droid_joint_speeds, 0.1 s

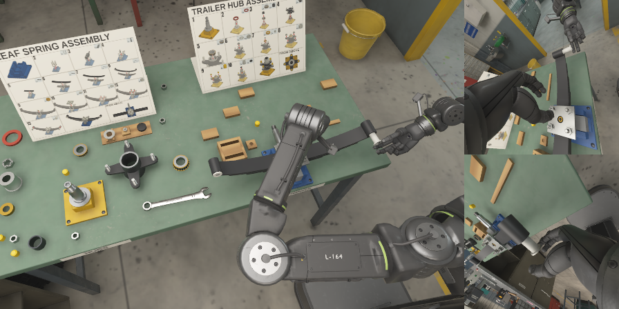R joints 73 50 -93 123 105 -35 138, 382 22 147, -12 99 3, 1 3 -100, 36, tips 13 15 105, 20 63 105, 5 63 105, -8 34 55, -18 33 50. L joints 81 82 -68 124 104 -65 -13, 418 252 233, 0 0 -100, -58 82 0, 36, tips 12 -15 104, 20 -64 105, 6 -63 105, -8 -34 56, -18 -33 50. Torso joints 709. Base. Camera 40 623 988, 45 -17 -88, -30 -95 3

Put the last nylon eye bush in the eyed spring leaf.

[0.09, 0.10, -0.16, 0.42, -1.39, 0.26, 1.63, 0.55, 0.000, 0.000, 0.000, 0.000, 0.000, 0.000, 0.000, 0.000, 0.000, 0.000, 0.000, 0.000, 0.000, 0.000, 0.000, 0.00, 0.00, 0.00, 0.00, 0.00, 0.00, 0.00, 0.55, 0.000, 0.000, 0.000, 0.000, 0.000, 0.000, 0.000, 0.000, 0.000, 0.000, 0.000, 0.000, 0.000, 0.000, 0.000, 0.000, 0.000, 0.000, 0.00]
